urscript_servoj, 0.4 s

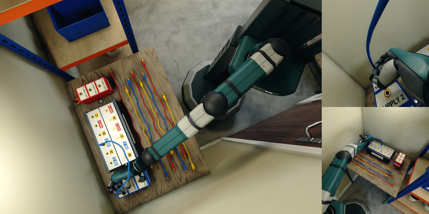R joints 25 73 51 -21 80, 868 -336 133, 93 22 -30, 23 -97 -1, 0, tips 18 38 105, 19 53 106, 6 45 63. Torso joints 657. Base. Camera 522 -270 1032, -11 -6 -99, -42 91 -1
servoj([0.4358, 1.2823, 0.8953, -0.3593, 1.3907])
rq_move(255)
set_thumb([0.018, 0.038, 0.105])
set_index([0.019, 0.053, 0.106])
set_middle([0.006, 0.045, 0.063])
set_torso([0.657])
set_base([0.000, 0.000, 0.0000])

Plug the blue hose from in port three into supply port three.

servoj([0.4324, 1.3258, 0.8519, -0.3414, 1.3964])
set_thumb([0.023, 0.065, 0.084])
set_index([0.026, 0.027, 0.085])
set_middle([0.006, 0.044, 0.063])
set_torso([0.656])
set_base([0.000, 0.000, -0.0002])
